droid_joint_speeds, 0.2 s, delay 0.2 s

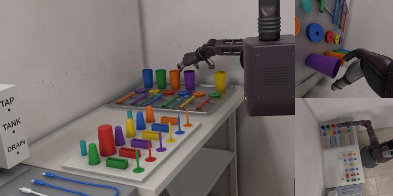R joints 108 112 -108 88 60 -31 -38, 333 -701 116, 14 -78 -61, 99 17 0, 74, tips 13 -4 105, 20 83 106, 6 83 106, -8 34 55, -18 33 50. Torso joints 571. Base. Camera 226 1197 555, 16 -94 -29, -99 -14 -9

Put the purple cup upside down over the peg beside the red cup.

[-0.02, -0.02, -0.19, -0.07, -0.02, 0.17, 0.11, 0.23, 0.000, 0.011, 0.001, 0.000, -0.017, 0.000, 0.001, -0.014, 0.000, 0.000, 0.000, 0.000, 0.000, 0.000, 0.000, 0.000, 0.000, 0.000, 0.00]
